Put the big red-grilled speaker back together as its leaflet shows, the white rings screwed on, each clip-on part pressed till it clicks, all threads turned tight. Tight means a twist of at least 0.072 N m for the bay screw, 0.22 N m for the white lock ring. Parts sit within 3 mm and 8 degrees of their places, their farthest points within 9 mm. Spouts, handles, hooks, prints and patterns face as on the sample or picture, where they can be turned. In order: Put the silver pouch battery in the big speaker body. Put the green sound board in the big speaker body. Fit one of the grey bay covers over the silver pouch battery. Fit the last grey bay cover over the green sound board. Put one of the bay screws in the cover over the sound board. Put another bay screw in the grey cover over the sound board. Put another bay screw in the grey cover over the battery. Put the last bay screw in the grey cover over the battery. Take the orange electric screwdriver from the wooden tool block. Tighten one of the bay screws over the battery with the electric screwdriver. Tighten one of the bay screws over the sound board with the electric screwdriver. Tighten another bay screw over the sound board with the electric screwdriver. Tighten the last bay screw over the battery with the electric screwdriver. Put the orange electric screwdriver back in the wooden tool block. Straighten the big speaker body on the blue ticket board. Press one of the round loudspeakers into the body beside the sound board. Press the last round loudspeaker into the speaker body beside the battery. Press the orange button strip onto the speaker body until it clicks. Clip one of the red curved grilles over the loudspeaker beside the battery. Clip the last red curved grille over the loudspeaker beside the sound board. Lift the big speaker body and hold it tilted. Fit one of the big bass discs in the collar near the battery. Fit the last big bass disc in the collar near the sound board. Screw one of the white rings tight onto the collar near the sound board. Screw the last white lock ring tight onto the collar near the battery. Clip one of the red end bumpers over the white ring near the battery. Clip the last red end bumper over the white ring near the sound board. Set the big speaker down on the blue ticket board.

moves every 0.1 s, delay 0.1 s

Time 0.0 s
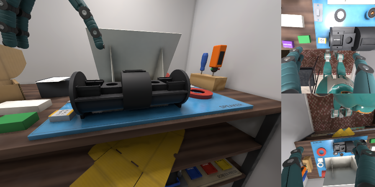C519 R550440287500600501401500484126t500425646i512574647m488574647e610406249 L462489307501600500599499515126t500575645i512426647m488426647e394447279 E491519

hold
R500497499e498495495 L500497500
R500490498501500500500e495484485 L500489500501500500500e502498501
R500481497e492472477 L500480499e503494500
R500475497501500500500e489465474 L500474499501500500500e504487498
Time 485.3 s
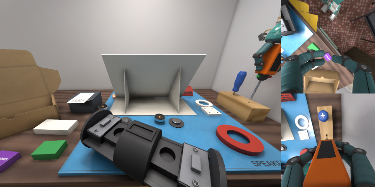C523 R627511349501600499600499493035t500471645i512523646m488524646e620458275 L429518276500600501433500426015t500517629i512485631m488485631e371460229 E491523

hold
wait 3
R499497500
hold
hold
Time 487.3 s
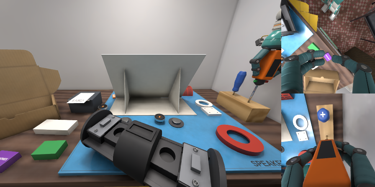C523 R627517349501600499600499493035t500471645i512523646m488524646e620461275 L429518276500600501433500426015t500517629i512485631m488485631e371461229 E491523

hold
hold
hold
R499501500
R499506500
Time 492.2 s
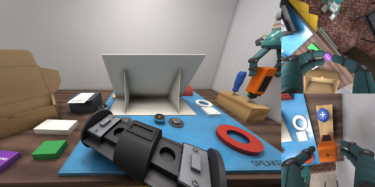C523 R626513349502600499600498492066t500458645i512540647m488541647e619458275 L429518276500600501433500426015t500517629i512485631m488485631e371461229 E491523

R497468499
R484475493
R467487485
R455495478
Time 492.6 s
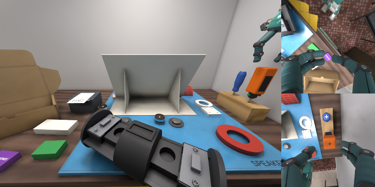C523 R621501347502600500600498492066t500458645i512541647m488541647e621454272 L429518276500600501433500426015t500517629i512485631m488485631e371461229 E491523

R450498476
R449500476
R449502476
R449507477
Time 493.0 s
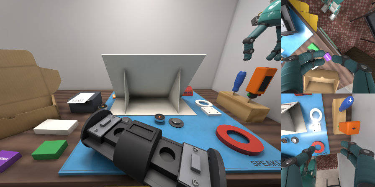C523 R602500338502600500600498492066t500458645i512541647m488541647e624453268 L429518276500600501433500426015t500517629i512485631m488485631e371461229 E491523

R451513477e498499502
R452519478e497501504
R453523479e495505508
R454527479
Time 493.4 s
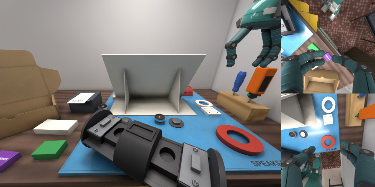C523 R577507327502600500600498492066t500458645i512541647m488541647e623453270 L429518276500600501433500426015t500517629i512485631m488485631e371461229 E491523

R455525480500500501500
R459523481
R466520484
R474515488
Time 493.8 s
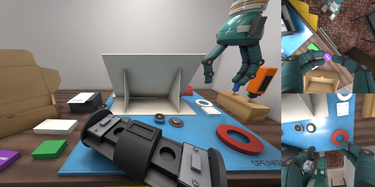C523 R558518318501600500600499492066t500458645i512541647m488541647e618457276 L429518276500600501433500426015t500517629i512485631m488485631e371460229 E491523

R483509493500500501500
R492504496
hold
R500500500
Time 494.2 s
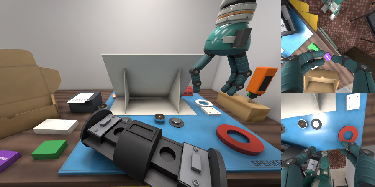C523 R552521316500600500600500492066t500458645i512541647m488541647e616459278 L429518276500600501433500426015t500517629i512485631m488485631e371460229 E491523

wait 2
R500500500
Lt500500501i500500501
Lt500508508i500492507m500492507
Lt500526517i500473516m500473516
Lt500545516i500457516m500457516
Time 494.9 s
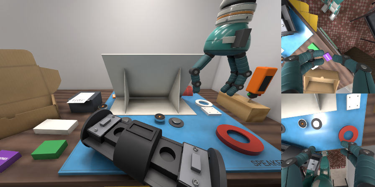C523 R552521316500600500600500492066t500458645i512541647m488541647e616459278 L429518276500600501433500426033t500526638i512475639m488476639e371460229 E491523

Lt500546508i500452508m500452508
hold
Lt500517497i500483497m500482497
Li500494498m500493498
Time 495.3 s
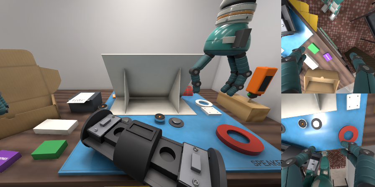C523 R552521316500600500600500492066t500458645i512541647m488541647e616459278 L429518276500600501433500426126t500571647i512429647m488429647e371460229 E491523

hold
Lm500499500
L501500500500501500500
L504500501500504500500
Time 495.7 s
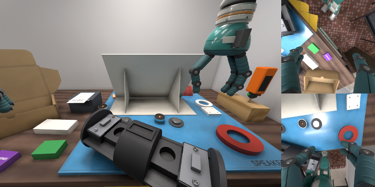C523 R552521316500600500600500492066t500458645i512541647m488541647e616459278 L429518276500600501433500426126t500575645i512427646m488426646e371460229 E491523

L508500502500509500500
L515500504500518500500
L523500506500526500500
L529500508500532500500
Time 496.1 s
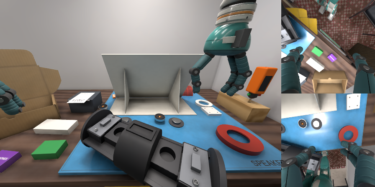C523 R552521316500600500600500492066t500458645i512541647m488541647e616459278 L436518278500600500416500446126t500575645i512427646m488426646e374463236 E491523

L532501509500536500500
L533502509500538500500
L533503508500538500500
L533504508501538500500e523506529
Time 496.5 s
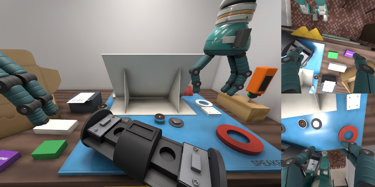C523 R552521316500600500600500492066t500458645i512541647m488541647e616459278 L451519281500600500400500499126t500575645i512427646m488426646e383467250 E491523

L533505508501538500500e525505527
L532506509500538500500
L532506509500538500500
L533507508501538500500
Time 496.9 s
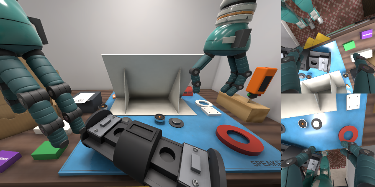C523 R552521316500600500600500492066t500458645i512541647m488541647e616459278 L465522285500600500416500555126t500575645i512427646m488426646e394471262 E491523

L533506508501537500500
L533506509500537500500
L532506508500538499500
L532506508501538499500
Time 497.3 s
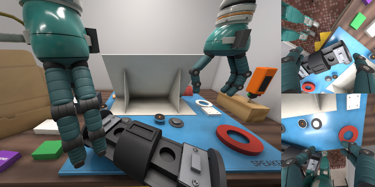C523 R552521316500600500600500492066t500458645i512541647m488541647e616459278 L480525289500600499460500592126t500575645i512427646m488426646e407473271 E491523

L533506509501538500500
L533506509500538500500
L532506508500537499500
L528505507501533499500
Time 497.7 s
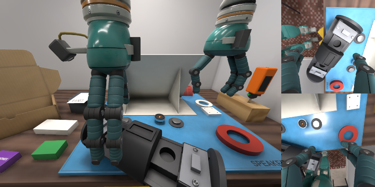C523 R552521316500600500600500492066t500458645i512541647m488541647e616459278 L494527293500600499517501599126t500575645i512427646m488426646e421475277 E491523

L523504506501527500500
L516503504501519500500
L510502503501512500500
hold
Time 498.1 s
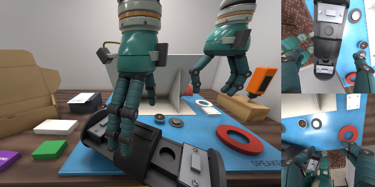C523 R552521316500600500600500492066t500458645i512541647m488541647e616459278 L501529294499600500545500589126t500575645i512427646m488426646e428475278 E491523

L501500500500501499500
hold
L500500500500500500500
L499501500t500498501i500501501m500501501
L499506499t500494502i500504501m500504501
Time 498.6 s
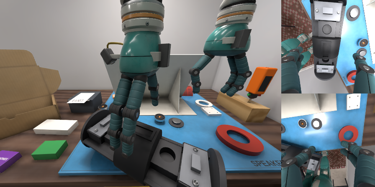C523 R552521316500600500600500492066t500458645i512541647m488541647e616459278 L502529295500600500547500588126t500575645i512427646m488426647e429475279 E491523

L498512498t500499500i500501500m500501500
L496519497500501500500t500494502i500505502m500505502
L496525496t500488503i500509503m500509503
L497527497t500502499i500499499m500499499
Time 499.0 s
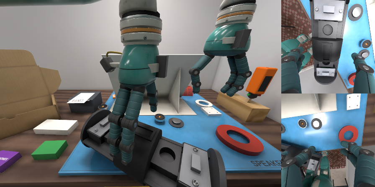C523 R552521316500600500600500492066t500458645i512541647m488541647e616459278 L501536294500600500548500588123t500570647i512430648m488430648e427480278 E491523

L499526499e499511498
L500526500t500508497
L501524500
L501519500
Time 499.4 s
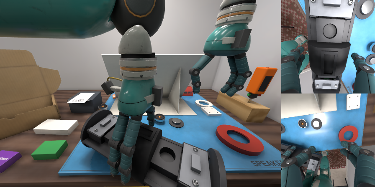C523 R552521316500600500600500492066t500458645i512541647m488541647e616459278 L500547293500600500548500588126t500573646i512429647m488428647e428485277 E491523

L500512500
L500507499
L500502500
hold
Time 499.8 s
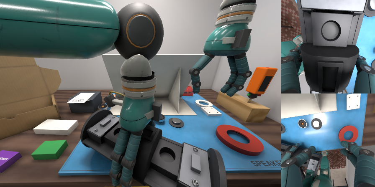C523 R552521316500600500600500492066t500458645i512541647m488541647e616459278 L501552293500600500548500588126t500573645i512428646m488428646e428487276 E491523

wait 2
Lt500499500i500501500m500501500
Lt500494500i500505500m500505500
Li500505500m500505500
Lt500495500i500505500m500505500
Lt500497500i500505500m500505500
Lt500497500i500505500m500505500
Li500505500m500505500
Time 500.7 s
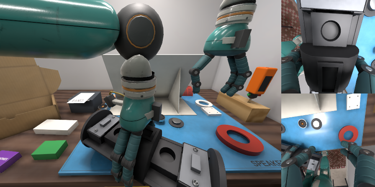C523 R552521316500600500600500492066t500458645i512541647m488541647e616459278 L500552293500600500548500588109t500565645i512439647m488438647e428487276 E491523

Lt500497500i500505500m500504500
Lt500501500i500505500m500504500
Lt500494502i500505501m500505501
Lt500479503i500515502m500515502
Lt500464501i500525501m500525501
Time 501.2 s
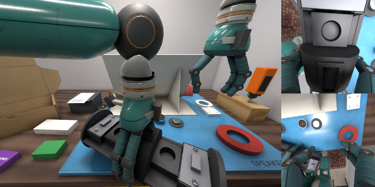C523 R552521316500600500600500492066t500458645i512541647m488541647e616459278 L500552293500600500548500588107t500565646i512440647m488440647e428487276 E491523

Lt500463500i500528501m500527501
Lt500463499i500530500m500530500
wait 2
L500495499
L500490500
L502485503500497499500
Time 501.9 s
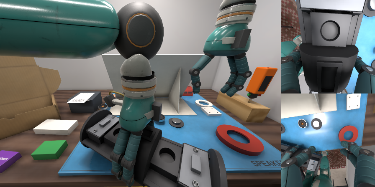C523 R552521316500600500600500492066t500458645i512541647m488541647e616459278 L500550293500600500548500588104t500561646i512441647m488441647e428487277 E491523

L504485506500492499500
L506488510500487499500
L509493514500483499500
L509497516500481499500
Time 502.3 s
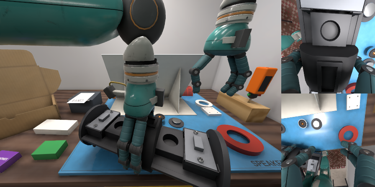C523 R552521316500600500600500492066t500458645i512541647m488541647e616459278 L503546297501600500531499595104t500561646i512441647m488441647e430485277 E491523

L510498516500481499500
L509498516500482499500
L509500513500483499500
L505503508500489499500
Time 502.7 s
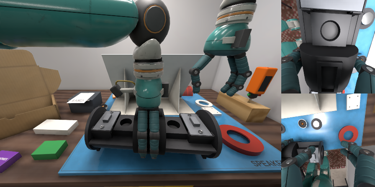C523 R552521316500600500600500492066t500458645i512541647m488541647e616459278 L507547304503600501503499600104t500561646i512441647m488441647e435486278 E491523

L502505503
L500503501
hold
hold
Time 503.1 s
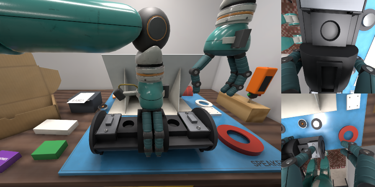C523 R552521316500600500600500492066t500458645i512541647m488541647e616459278 L508549305503600501500499600104t500561646i512441647m488441647e436487278 E491523

L500499499
L500500499
L500501500
L500502500
L500503500
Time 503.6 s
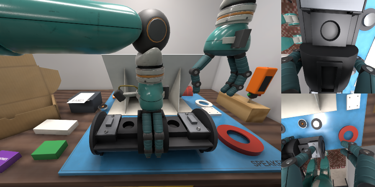C523 R552521316500600500600500492066t500458645i512541647m488541647e616459278 L508550305503600501500499600104t500561646i512441647m488441647e436488278 E491523

L500503499
L500503499
L500503500500499500500
L500498500500500500500
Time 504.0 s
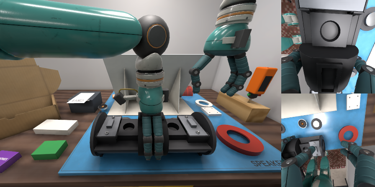C523 R552521316500600500600500492066t500458645i512541647m488541647e616459278 L508551305503600501500499600104t500561646i512441647m488441647e436489277 E491523

hold
hold
hold
hold
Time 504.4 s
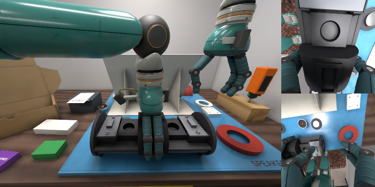C523 R552521316500600500600500492066t500458645i512541647m488541647e616459278 L508551305503600501501499600104t500561646i512441647m488441647e436489278 E491523

hold
L500500500t500475501i500522501m500522501
L500500500500499500500t500493501i500506501m500506501
Lt500501500i500499500m500499500
Lt500502500i500498500m500498500
Lt500503500i500497500m500497500
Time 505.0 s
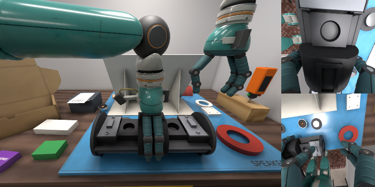C523 R552521316500600500600500492066t500458645i512541647m488541647e616459278 L508551305503600501500499600109t500564645i512438646m488438647e436489278 E491523

Lt500504500i500496500m500496500
Lt500508501i500489500m500489500
Li500490500
Lt500507500
Lt500503499
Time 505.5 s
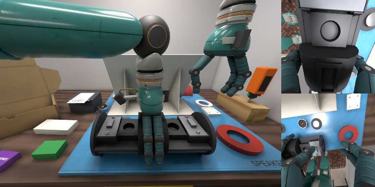C523 R552521316500600500600500492066t500458645i512541647m488541647e616459278 L508551305503600501500499600126t500573646i512427646m488427646e436489278 E491523

hold
hold
hold
hold
L500498500
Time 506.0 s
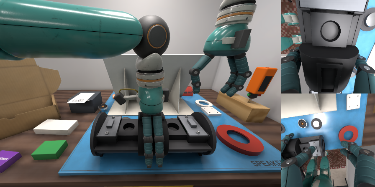C523 R552521316500600500600500492066t500458645i512541647m488541647e616459278 L508551305503600501500499600126t500575645i512426646m488426647e436489278 E491523

L500493500
L500486500
L499476500
L499467500
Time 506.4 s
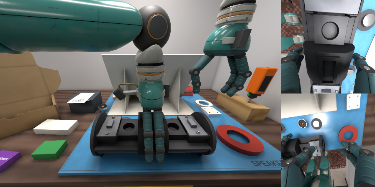C523 R552521316500600500600500492066t500458645i512541647m488541647e616459278 L508545305503600501500499600126t500575645i512426646m488426647e435486278 E491523

L500463500
L500465500
L500474500
L500484500
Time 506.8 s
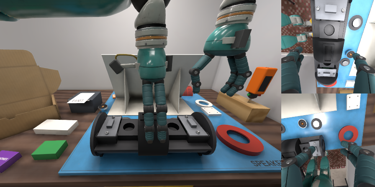C523 R552521316500600500600500492066t500458645i512541647m488541647e616459278 L508531305503600501500499600126t500575645i512426646m488426647e435478279 E491523

L500493500
hold
hold
L500499500
L500497500
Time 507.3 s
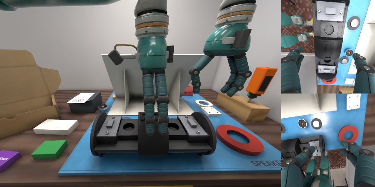C523 R552521316500600500600500492066t500458645i512541647m488541647e616459278 L508529305503600501500499600126t500575645i512426646m488426647e435477280 E491523

L500493500500500501500
L500488500
L500484500500500502500
L500486501
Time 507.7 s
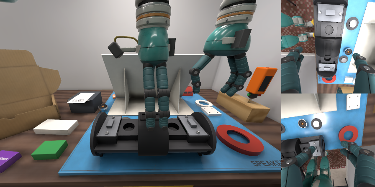C523 R552521316500600500600500492066t500458645i512541647m488541647e616459278 L508524305501600501500499600126t500575645i512426646m488426647e436474280 E491523

L500491500499500501500
hold
L500499500
hold
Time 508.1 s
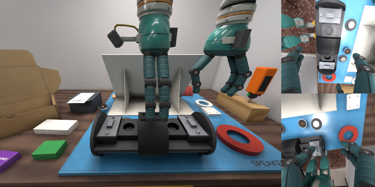C523 R552521316500600500600500492066t500458645i512541647m488541647e616459278 L508521305500600500500500600126t500575645i512426646m488426647e437473280 E491523

hold
B500501497
B500504489
B501508478
B501512467
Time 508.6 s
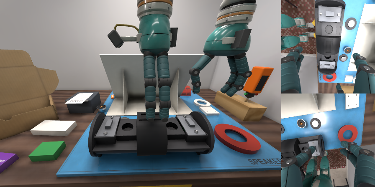C523 R552521316500600500600500492066t500458645i512541647m488541647e616459278 L508521305500600500500500600126t500575645i512426646m488426647e437473280 E491523

B501516456
B502520447
B503522439
B503524432
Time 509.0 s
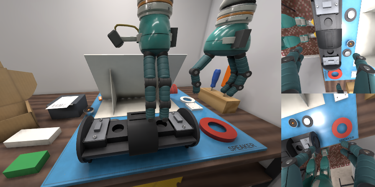C523 R552521316500600500600500492066t500458645i512541647m488541647e616459281 L508521305500600500500500600126t500575645i512426646m488426647e436473279 E491523

B503526428
B503528424
B503528423
B503527424
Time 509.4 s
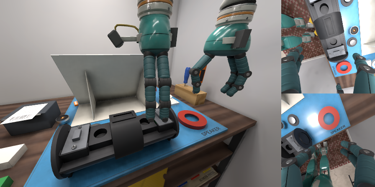C523 R552521316500600500600500492066t500458645i512541647m488541647e616459278 L508521305500600500500500600126t500575645i512426646m488426647e437473280 E491523

B503526426
B503525430
B503523437
B502520445
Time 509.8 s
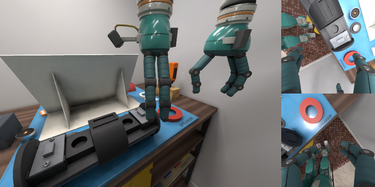C523 R552521316500600500600500492066t500458645i512541647m488541647e616459281 L508521305500600500500500600126t500575645i512426646m488426647e437473279 E491523

B502517453
B501514462
B501510473
B500505485
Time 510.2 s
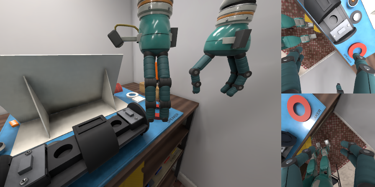C523 R552521316500600500600500492066t500458645i512541647m488541647e617459278 L508521305500600500500500600126t500575645i512426646m488426647e437473280 E491523

hold
hold
hold
hold
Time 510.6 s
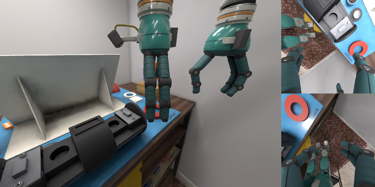C523 R552521316500600500600500492066t500458645i512541647m488541647e616459278 L508521305500600500500500600126t500575645i512426646m488426647e437473280 E491523

hold
hold
hold
L496500499500497500500t500492500i500507500m500507500
L491500499500493500500t500487500i500513500m500512500
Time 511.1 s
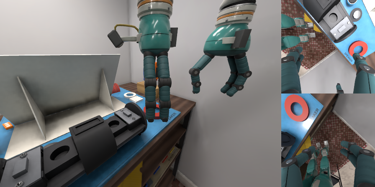C523 R552521316500600500600500492066t500458645i512541647m488541647e616459278 L507521305500600500499500600126t500574645i512426646m488426647e436473280 E491523

L483500498500487500500t500488500i500512500m500511500
L475500496500481501500t500491500i500511500m500511500
L466500495500473501500t500494500i500512500m500511500
L460500494501468501500t500495500i500512500m500511500
